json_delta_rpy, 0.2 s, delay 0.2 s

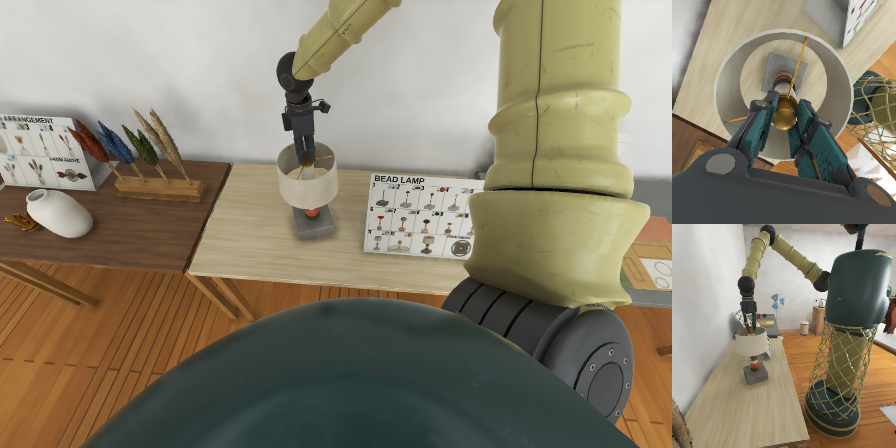R 719 -280 366, 0 0 -100, -96 27 0, 25. Base. Head -30 55. Camera 113 -37 917, 50 -29 -82, -50 -87 0

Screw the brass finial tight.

{"arm": {"position": {"x": -0.2, "y": -0.1, "z": 0.4}, "grip": 0.43}}
